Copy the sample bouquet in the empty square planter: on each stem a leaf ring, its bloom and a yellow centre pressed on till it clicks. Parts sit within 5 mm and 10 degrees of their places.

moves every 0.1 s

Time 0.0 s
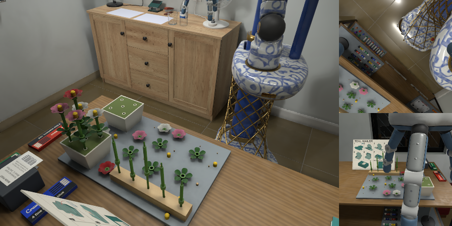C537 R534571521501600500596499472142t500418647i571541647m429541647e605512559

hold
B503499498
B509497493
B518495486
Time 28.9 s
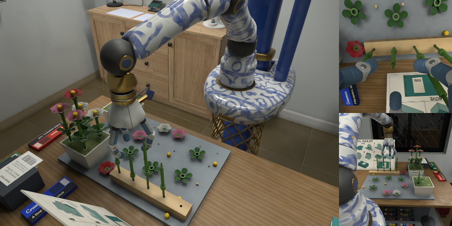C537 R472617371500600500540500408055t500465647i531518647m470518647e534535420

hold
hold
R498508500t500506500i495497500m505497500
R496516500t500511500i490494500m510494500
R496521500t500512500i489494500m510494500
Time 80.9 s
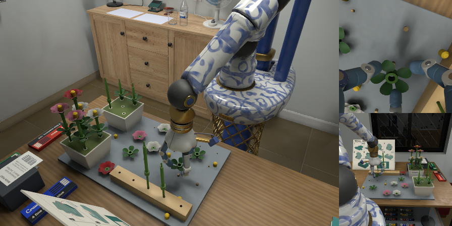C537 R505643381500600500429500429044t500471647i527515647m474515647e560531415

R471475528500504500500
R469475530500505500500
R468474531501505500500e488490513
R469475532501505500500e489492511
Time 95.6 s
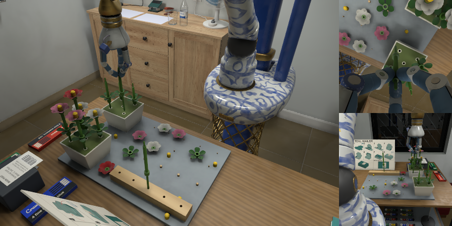C537 R457593432500600499419501559005t500490646i509505646m491505646e539523430

R492505519
R495510510
R498514504
R500510501
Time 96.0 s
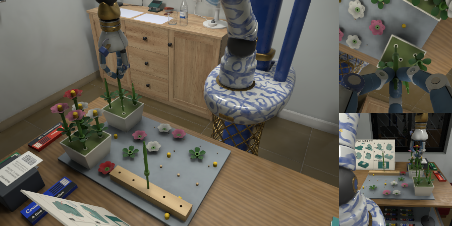C537 R455598437500600500419500559005t500490646i509505646m491505646e536524430

hold
hold
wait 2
R500501501
R500503502
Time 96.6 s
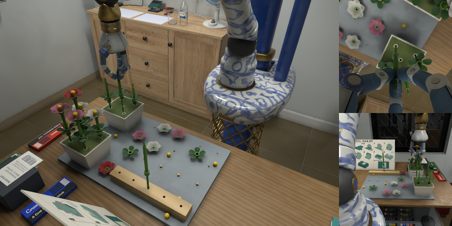C537 R455598437500600500419500559005t500490646i509505646m491505646e536524430

R500504502
R499504502
R499505502t500505497i494498497m505496497
R500505502
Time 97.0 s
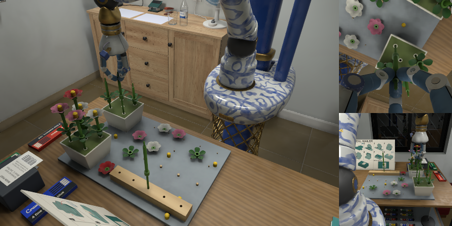C537 R455601438500600500419500559004t500490646i509505646m491505646e535525430

R500505501
R500505500t500506497i493497497m506495497
R500500500i492496496m507495496
Rt500507497i491495496m508494496
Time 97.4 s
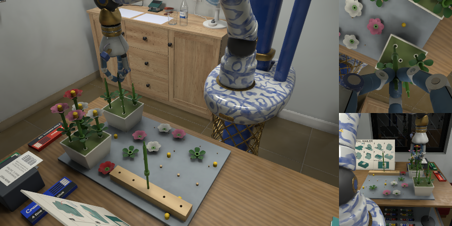C537 R455601438500600500419500559004t500490646i509505646m491505646e535525430

Rm508494495
hold
Rt500507496
hold
Ri492496496m508495496
R500497500t500506497i493497496m507496496
R500491500t500505497i494497496
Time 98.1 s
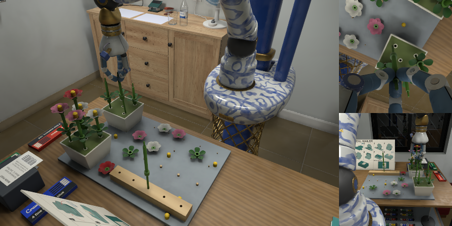C537 R455600438500600500419500559004t500490646i509505646m491505646e535525430

R500490498m506496497
R499493495t500505498i494497497
R499497494500500499500t500506497i493496496m507496496
Rt500507497i491495496m509495495
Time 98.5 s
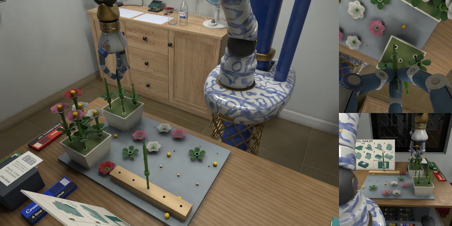C537 R455598436501600500419501559004t500490646i509505646m491505646e535525430

hold
Ri492496496m508495496
Rt500506497i493496496m507496496
R500500501500500501500t500505497i494497496m506496496
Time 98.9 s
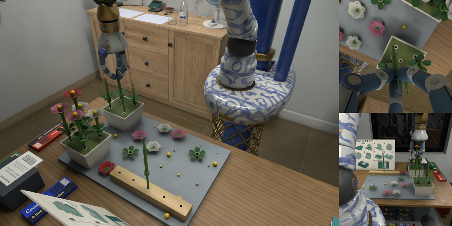C537 R455598436500600500419500559004t500490646i509505646m491505646e535525430

R501501501500500503500t500504498i494497497m505496497
R502502501500500503500i495498497m505497497
R501502501501500503500t500505498i494497497m506496497
Rt500506497i493497496
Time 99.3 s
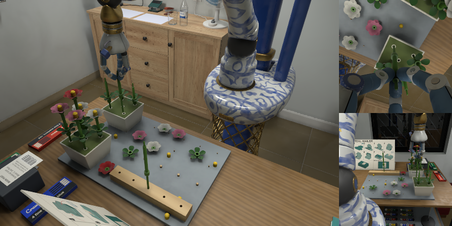C537 R455599436496600501420496559004t500490646i509505646m491505646e538523430

hold
hold
hold
hold
R501500500500500501500
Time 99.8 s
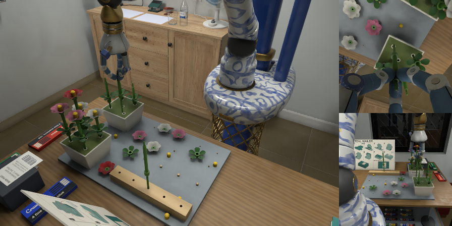C537 R455599436496600501420496559004t500490646i509506646m491505646e538523430

hold
R501500500
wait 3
R500500501
R501501503
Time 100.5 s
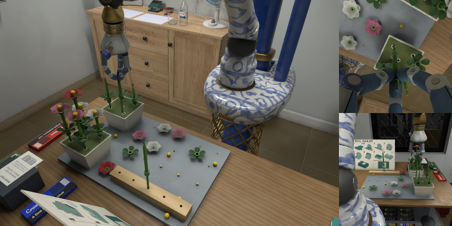C537 R456599436495600501420496559004t500490646i509506646m491505646e539523430

R501503505t500505498i494496497m507496496
R501503505
R501503504
R501504502
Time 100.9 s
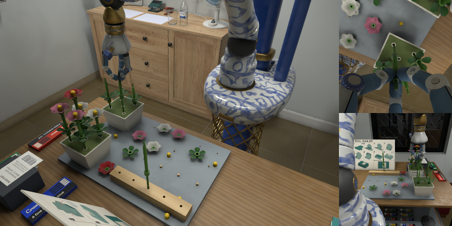C537 R456600438495600501420496559004t500490646i509505646m491505646e539523430

R500505500
R500506500t500504498i495497497m505497497
R500500500
Ri495498498
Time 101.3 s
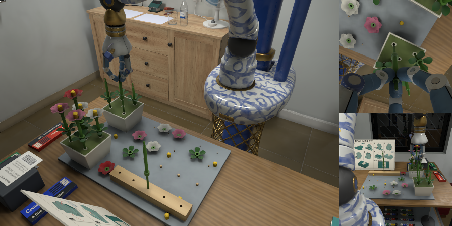C537 R456601439495600501420496559004t500490646i509505646m491506646e539523430

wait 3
R500500500
Rt500505497i493496496m506496497
Rt500512493i485491490m515491491
Rt500519488i476486481m524486482
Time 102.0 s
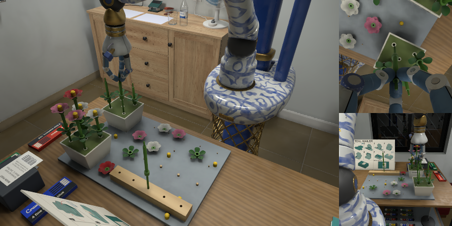C537 R456601438495600501420496559004t500491645i509505646m491505646e539523430

Rt500522486i473484478m527484478
Ri473485479
hold
hold
R500498500
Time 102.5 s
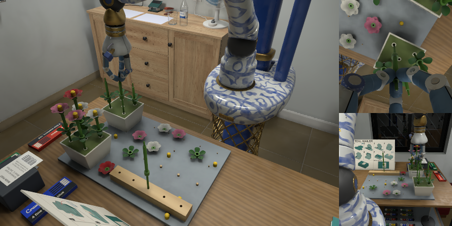C537 R456601438495600501420496559002t500492645i508505645m492505645e539523430

R500496500
R501496498
R501498495
R501500495
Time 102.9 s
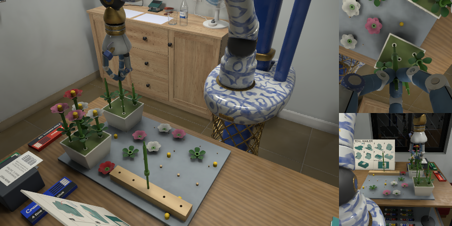C537 R456600437495600501420496559002t500492645i508505645m492505645e539523430

hold
hold
hold
R500501501
R500502502
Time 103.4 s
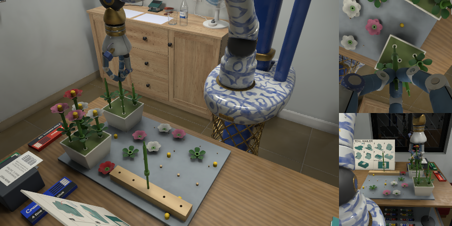C537 R456601437495600501420496559002t500492645i508505645m492505645e539523430

R500503502
R500504501
R499505500
R499505500500500499500
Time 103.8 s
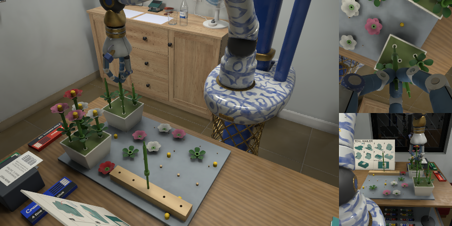C537 R456602437495600501420496559002t500492645i508505645m492505645e539523430

R499505500
R499505500500500499500
R499505500
R498505500500500499500
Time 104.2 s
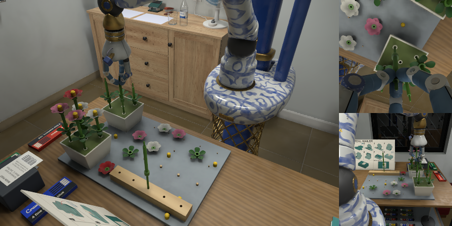C537 R456605437497600501420497559002t500492645i508505645m492505645e537524429

R499504500
R499505500
R500505500
R500505500
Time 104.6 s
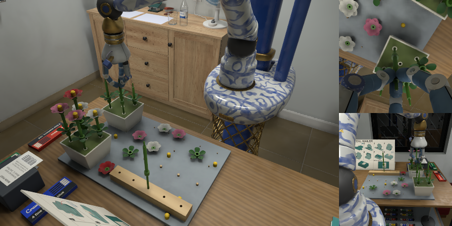C537 R455607437498600501420497559002t500492645i508505645m492505645e536525429

R500505500
R500504500
R500504500
R500505500
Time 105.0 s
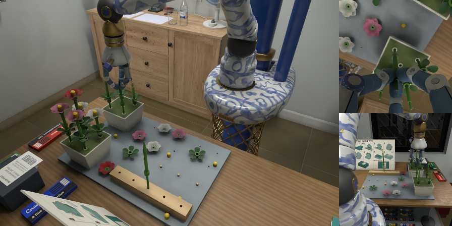C537 R455609437498600501420497559002t500492645i508505645m492505645e535526428

R500505500
R501505500
R501503500
R500501500
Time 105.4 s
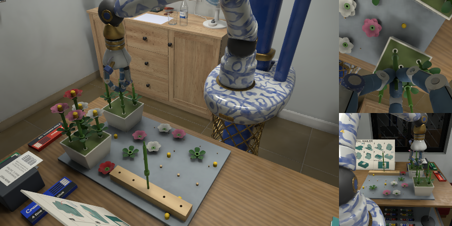C537 R456611437498600501420497559002t500492645i508505645m492505645e535526428

hold
hold
Rt500518489i476488483m522486483
R500499500t500508496i489494494m510494494
Rt500499500i501500500m500500501
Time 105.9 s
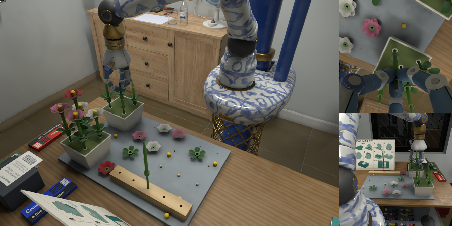C537 R456611437497600501420497559003t500491646i509505646m492506646e535526428

Rt500499500i501500500m499500500
Rt500499499i501501499m499501499
Rt500499499i501501499m498501499
Rt500496500i503502500m496502500
Rt500488501i510506501m490505501
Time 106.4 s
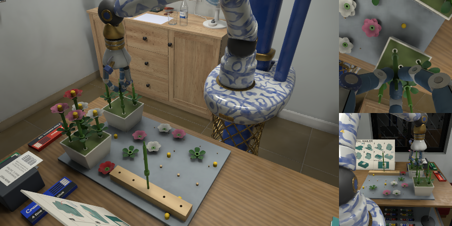C537 R456611437497600501420497559009t500488645i511507645m489507645e535526428

Rt500487501i511506501m489506501
R500498500t500490501
R500487500
R500476500500499500500
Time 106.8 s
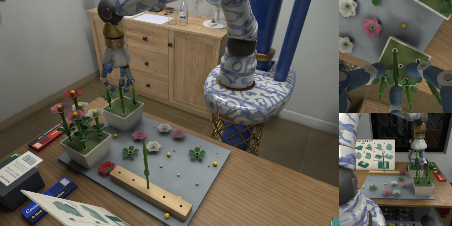C537 R456610437498600501420497559033t500475646i521512646m479512646e536526429

R500472500500497499500
R499473499500494499500e502496504
R498481498501489499500e500498503
R497490496501485499500
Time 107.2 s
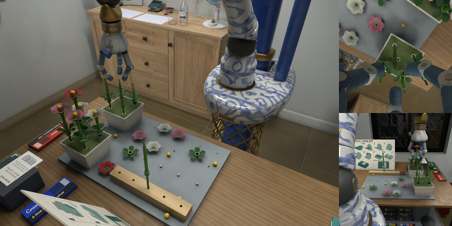C537 R455598437498600501414498551035t500475647i522513646m478513646e537523431

R496495496501483498500
R497497496501482498500
R497499495501482499500
R497500496501482499500
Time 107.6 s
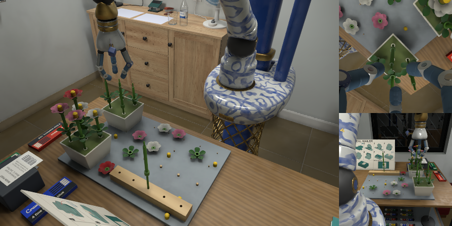C537 R454596435500600503403499525035t500475647i522513646m478513646e535523433

R497501496500482498500
R497501496500482498500
R497501496500482498500
R497502495500482499500
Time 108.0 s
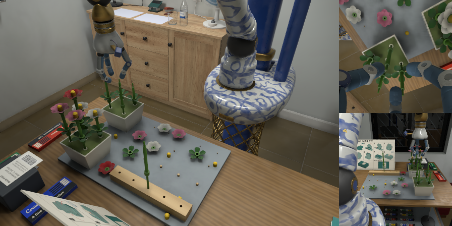C537 R452597433502600503400502498035t500475647i522513646m478513646e532523434

R497503496500482499500
R497502496501482498500
R497502496501483498500e494505498
R497503496500483498500e495504498
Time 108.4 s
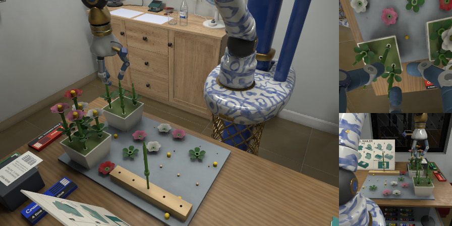C537 R451598431503600505405505471035t500475647i522513646m478513646e530525435

R497503496499482498500
R497503496500482498500
R497503496500482498500
R497504495500482498500
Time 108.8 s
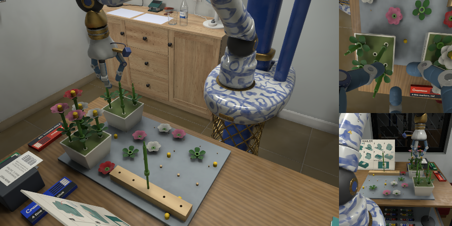C537 R450599429505600506417507445035t500475647i522513646m478513646e527526435

R496505496499483498500
R497507496499484498500
R499511498500489499500
R499513499500495500500
